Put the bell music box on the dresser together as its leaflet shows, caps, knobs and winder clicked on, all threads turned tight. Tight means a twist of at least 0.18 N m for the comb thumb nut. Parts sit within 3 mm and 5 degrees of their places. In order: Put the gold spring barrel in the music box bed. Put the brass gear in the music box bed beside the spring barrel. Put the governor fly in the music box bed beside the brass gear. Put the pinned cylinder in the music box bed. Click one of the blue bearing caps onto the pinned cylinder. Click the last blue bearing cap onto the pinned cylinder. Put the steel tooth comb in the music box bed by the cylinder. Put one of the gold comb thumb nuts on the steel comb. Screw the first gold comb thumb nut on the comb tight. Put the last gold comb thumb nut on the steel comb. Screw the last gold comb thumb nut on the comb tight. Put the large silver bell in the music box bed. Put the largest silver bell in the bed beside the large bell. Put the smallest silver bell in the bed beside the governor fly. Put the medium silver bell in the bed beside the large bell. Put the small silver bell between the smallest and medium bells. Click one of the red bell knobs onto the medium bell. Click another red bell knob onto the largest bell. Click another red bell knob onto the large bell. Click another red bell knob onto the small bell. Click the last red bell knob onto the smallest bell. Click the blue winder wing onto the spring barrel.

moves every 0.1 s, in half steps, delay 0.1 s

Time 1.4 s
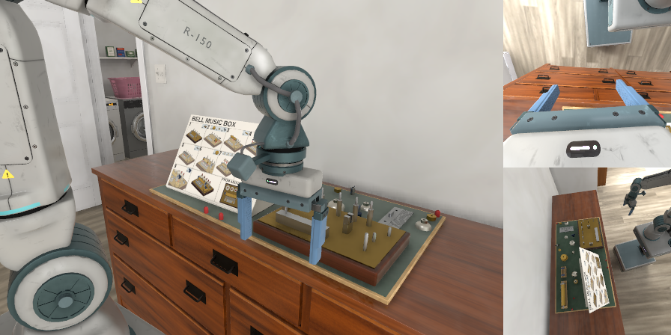C518 R507567355500600499417501556110e429471336

hold
R500496500
R500486500e500486500
R500474500e501470502
R500462500e501460502
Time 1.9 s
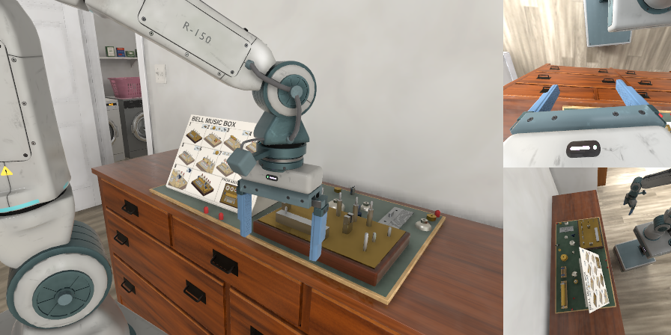C518 R507564355500600499417501556110e429470336

R500452500e499458498
R500446500e495458496
R500452500e498458497
R500458500e500458500
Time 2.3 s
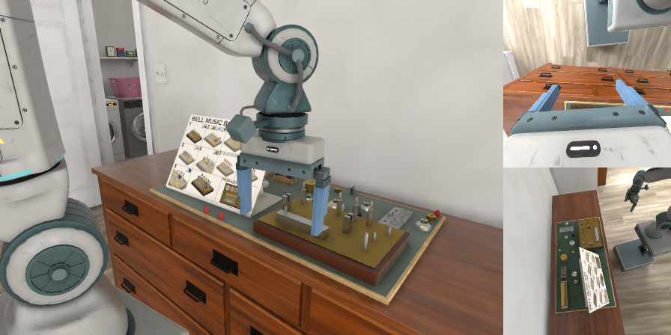C518 R507554355500600499417501556110e428462336

R500460500e501458502
R500458500e501458502
R500458500e500458500
R500458500e500458500
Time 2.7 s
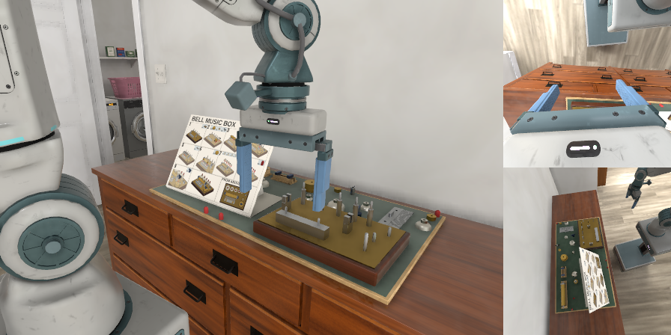C518 R507545355500600499417501556110e428452336

R500460500e500458500
R500458500e500458500
R500460500e500458500
R500460500e501458502
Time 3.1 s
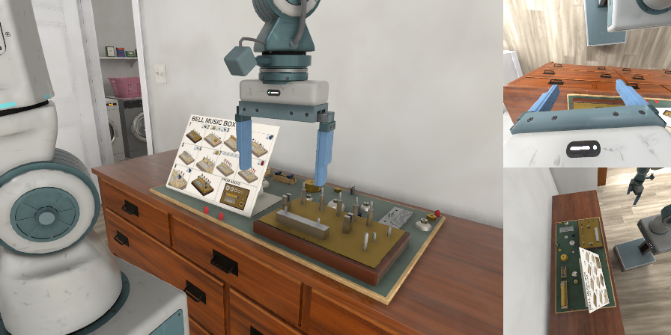C518 R507535355500600499417501556110e428443336

R500468500e504458502
R500480500e507466503
R500492500
hold
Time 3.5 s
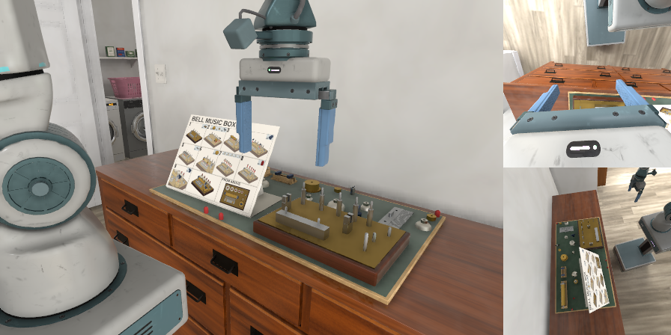C518 R507530355500600499417501556110e429435336

hold
hold
hold
B498500501
B489500509
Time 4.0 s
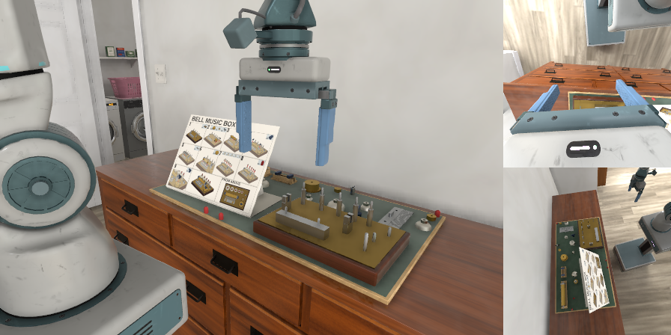C518 R507530355500600499417501556110e429434336

B475499524
B460499539
B451498546
R499498498 B449498545
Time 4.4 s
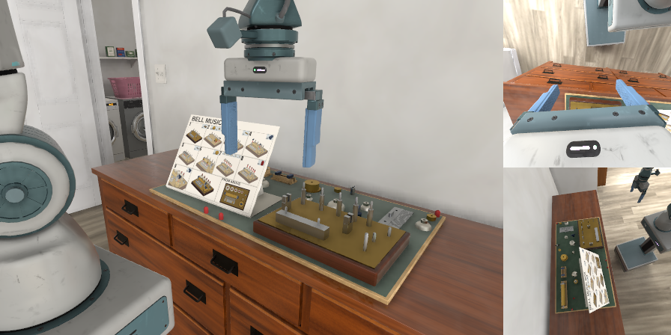C518 R500530352500600499414501550110e423434328

B456498540
B469499526
B487500511
B498500506
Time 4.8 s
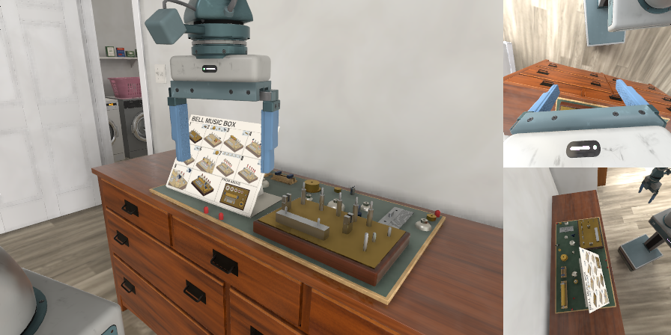C518 R487529344500600499408501540110e414434312

R504502505 B502500514
B501500529
B500500543
R498500501 B500500554
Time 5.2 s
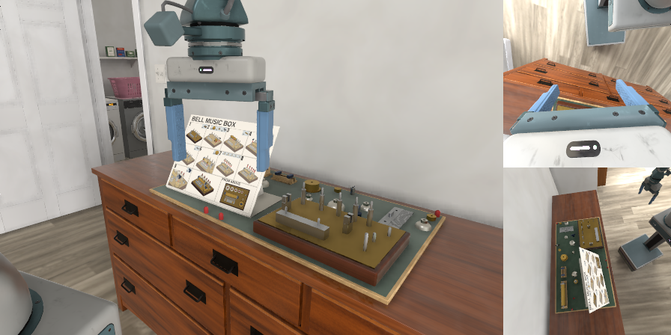C518 R486530347500600499407501536110e413434312

R499500503 B500500562
B500500568
B500500573
B500500577
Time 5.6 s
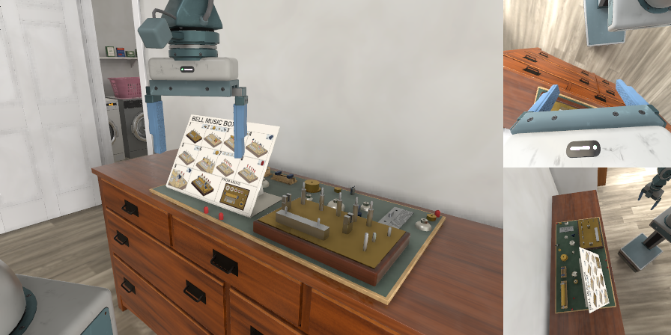C518 R476530361500600499402501519110e412434313

B500500578
B500500577
B500500573
B500500568
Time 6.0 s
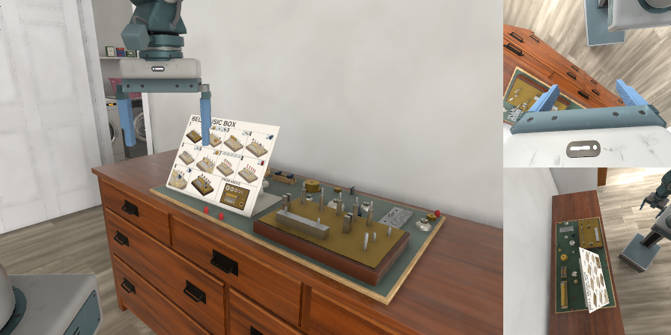C518 R462530375501600499400501496110e410434313

B500500560
B500500550
B500500539
B500500528
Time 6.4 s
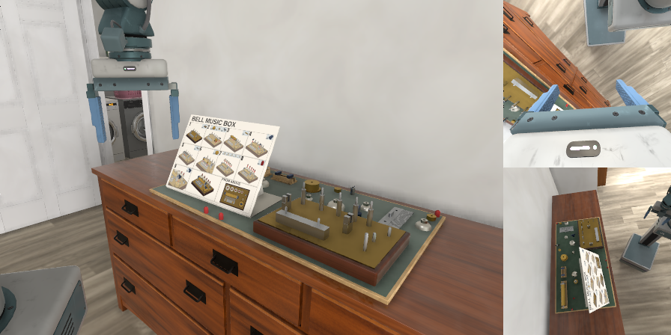C518 R448530383501600499403501477110e408434313

B500500515
R502500499 B501500503
B505500491
B512500481
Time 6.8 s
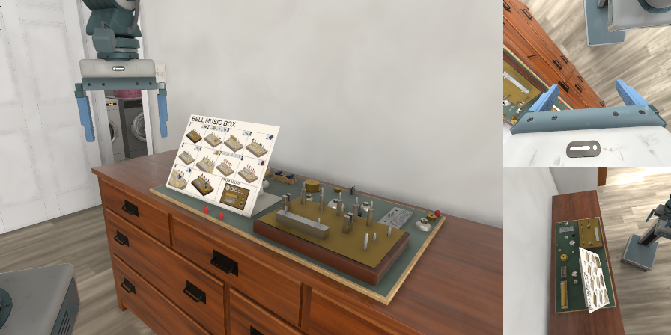C518 R443530385501600499404501472110e407434313

B520499470
B526499461
B532499454
B538498447
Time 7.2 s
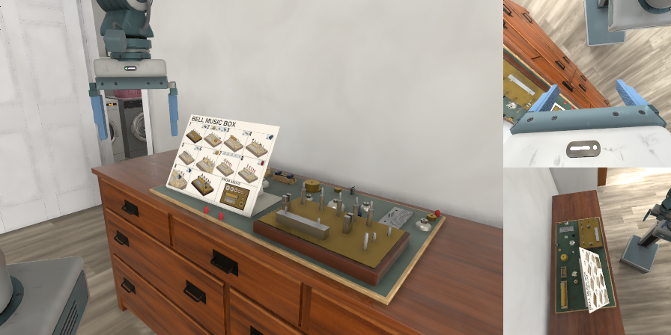C518 R448530389501600499402501480110e406434321

B543498439
R502500502 B547497433
B550497428
B553496423
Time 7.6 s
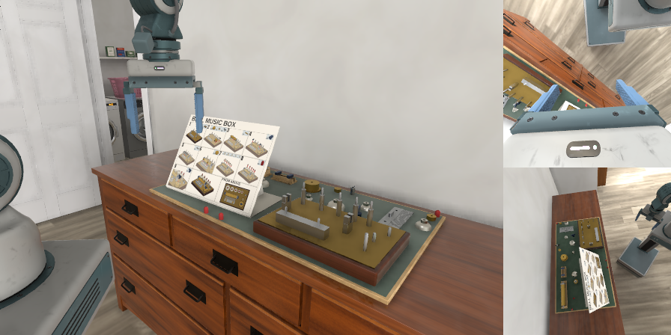C518 R459530399501600499400501497110e406434339

B555496421
B556495420
B556495420
B556495422
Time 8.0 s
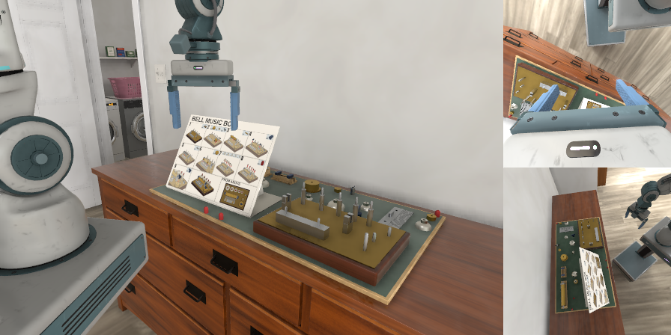C518 R476530407501600499402501521110e410434362

B555496425
B552496427
B549496430
B545497436
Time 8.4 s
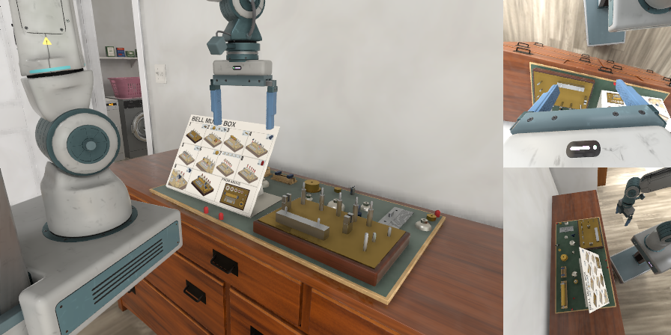C518 R495530412500600499410501544110e420434383

B541497444
B536498451
B530498459
B523498468
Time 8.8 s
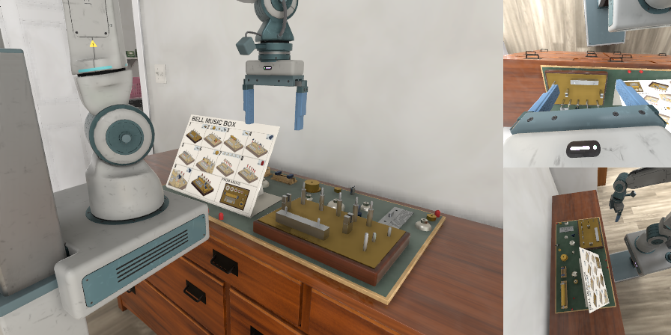C518 R510530412500600499420501559110e431434398

B517499476
R497500500 B510499486
R499500501
hold
